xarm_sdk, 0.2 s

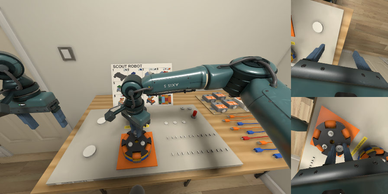R 385 14 89, 0 0 -100, 73 68 0, 22. L 385 323 158, 0 0 -100, -1 100 0, 90. Base. Head -4 32. Camera 118 -6 427, 84 -6 -53, -7 -100 0
right.set_servo_cartesian([385.1, 14.0, 89.3, 179.8, 0.1, 133.0])
right.set_gripper_position(171)
left.set_servo_cartesian([384.7, 323.0, 158.1, 179.9, 0.3, -179.3])
left.set_gripper_position(696)
base.move(0.0, 0.0, 0.0)
head.move(-4.0, 32.1)

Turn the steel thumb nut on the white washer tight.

right.set_servo_cartesian([385.0, 13.9, 88.4, 179.8, 0.1, 104.2])
right.set_gripper_position(95)
left.set_servo_cartesian([385.1, 323.1, 157.8, 179.9, 0.2, -179.3])
base.move(-0.2, 0.0, 0.0)
head.move(-3.9, 32.3)
